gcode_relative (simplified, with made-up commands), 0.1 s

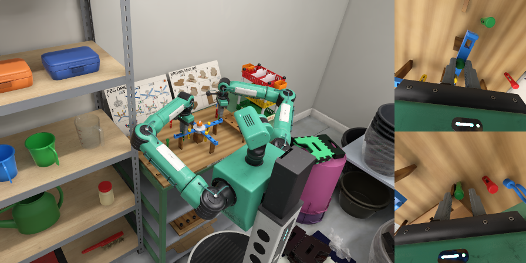R 577 -412 93, 1 0 -100, 82 -58 1, 34. L 558 -68 131, 1 -1 -100, 100 1 1, 17. Base. Camera -418 921 1166, 53 -60 -60, -71 -70 7

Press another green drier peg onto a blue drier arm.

T2 G91 G1 X0.0 Y0.0 Z0.0 A0.0 B0.0 C0.0 S0.3
